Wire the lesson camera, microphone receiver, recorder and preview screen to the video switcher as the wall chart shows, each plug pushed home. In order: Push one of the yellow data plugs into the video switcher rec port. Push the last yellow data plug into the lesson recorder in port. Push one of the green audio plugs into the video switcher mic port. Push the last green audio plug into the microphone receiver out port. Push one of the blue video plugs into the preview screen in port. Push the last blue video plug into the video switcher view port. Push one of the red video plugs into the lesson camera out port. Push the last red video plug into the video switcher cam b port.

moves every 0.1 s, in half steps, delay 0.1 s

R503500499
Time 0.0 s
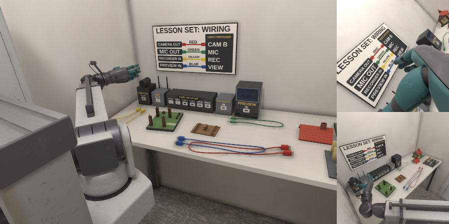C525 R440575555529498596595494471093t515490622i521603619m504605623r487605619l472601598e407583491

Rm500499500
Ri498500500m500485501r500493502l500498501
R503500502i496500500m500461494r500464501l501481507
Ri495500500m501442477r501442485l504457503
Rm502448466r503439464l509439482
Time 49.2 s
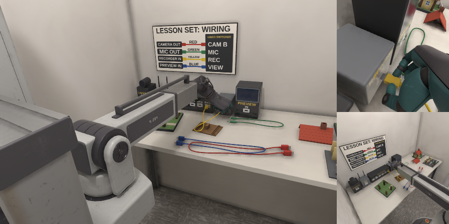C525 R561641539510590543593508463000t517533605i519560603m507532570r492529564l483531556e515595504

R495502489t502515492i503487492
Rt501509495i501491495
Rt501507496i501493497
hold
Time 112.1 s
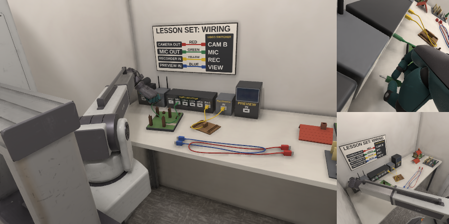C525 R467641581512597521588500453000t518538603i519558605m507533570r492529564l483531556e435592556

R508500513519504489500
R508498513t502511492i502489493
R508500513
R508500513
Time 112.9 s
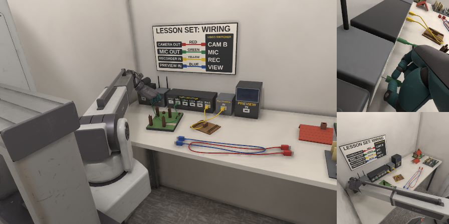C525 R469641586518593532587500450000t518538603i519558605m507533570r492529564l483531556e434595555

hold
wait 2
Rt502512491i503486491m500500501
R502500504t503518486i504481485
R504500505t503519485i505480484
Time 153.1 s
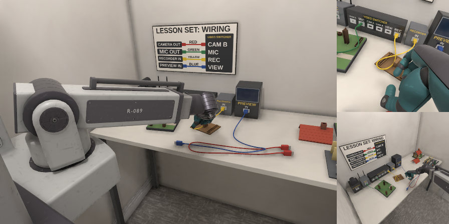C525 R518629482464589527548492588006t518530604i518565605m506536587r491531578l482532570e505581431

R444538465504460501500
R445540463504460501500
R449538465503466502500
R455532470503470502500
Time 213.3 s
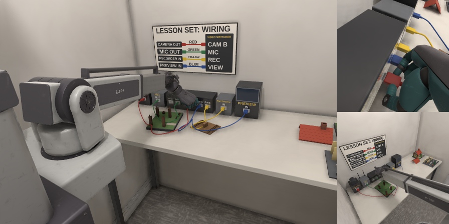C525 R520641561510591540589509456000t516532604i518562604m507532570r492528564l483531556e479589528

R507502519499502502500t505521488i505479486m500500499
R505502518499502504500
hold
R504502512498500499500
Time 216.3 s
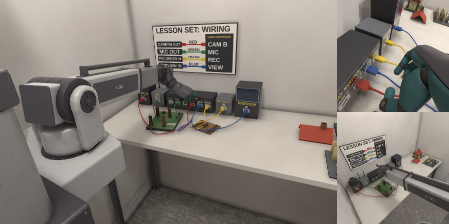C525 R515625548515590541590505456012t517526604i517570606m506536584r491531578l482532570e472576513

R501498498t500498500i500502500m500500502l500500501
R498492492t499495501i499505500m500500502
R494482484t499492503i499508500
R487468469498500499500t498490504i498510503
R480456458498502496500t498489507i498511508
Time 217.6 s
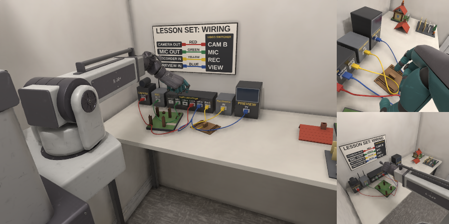C525 R505603526519590540590500455036t515510613i515585614m506536587r491531579l482532570e460559492

hold
hold
hold
hold
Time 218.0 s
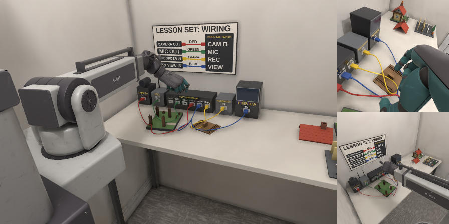C525 R505603526520590539589500455036t515510613i515585614m506536587r491531579l482532570e460559492

hold
hold
hold
hold
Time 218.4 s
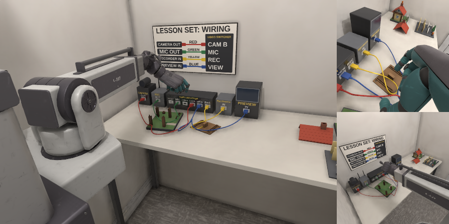C525 R505603526520590539589500455036t515510613i515585614m506536587r491531579l482532570e460559492

done
